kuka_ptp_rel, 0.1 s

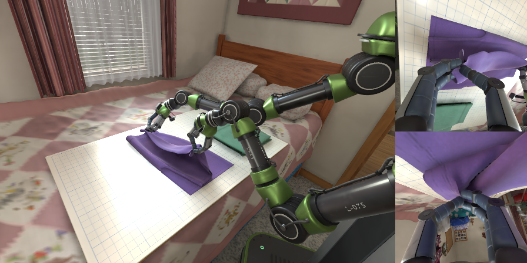R joints 5 47 45 21 -40 -141, 863 -171 97, 36 66 -66, -83 54 9, 0, tips 0 -4 140, 12 8 144, -12 7 144. L joints -34 19 113 -18 -80 -168, 569 -41 161, 25 -1 -97, 94 -25 25, 0, tips 0 5 140, 12 -7 144, -12 -8 144. Torso joints 472. Base. Camera 401 540 614, 24 -82 -53, -94 -33 9

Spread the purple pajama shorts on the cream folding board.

R: PTP_REL {A1 -0.15, A2 0.19, A3 -0.38, A4 -0.21, A5 0.19, A6 0.12}
L: PTP_REL {A1 0.27, A2 -0.06, A3 0.01, A4 0.28, A5 0.09, A6 -0.09}
SET_base({forward 2.7, left 5.4, turn_left 0.01})
